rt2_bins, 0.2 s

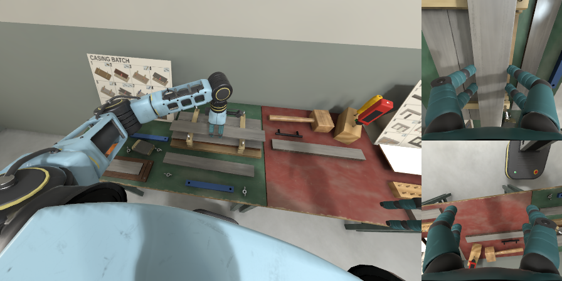R 245 -403 291, 0 0 -100, 0 100 0, 112, tips 19 -66 131, 19 66 131, -19 66 131, -19 -66 131. L 481 93 115, 0 0 -100, -99 -13 0, 48, tips 19 31 130, 19 -33 131, -19 -33 131, -19 32 131. Base. Head 16 58. Camera 119 17 618, 51 15 -85, 27 -96 0

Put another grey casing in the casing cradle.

0 128 128 128 128 128 128 0 128 128 128 128 128 128 128 128 128 128 128 128 125 128 121 128 128 128 180 128 128 128 128 128 128 128 128 128 128 128 128 128 128 128 128 128
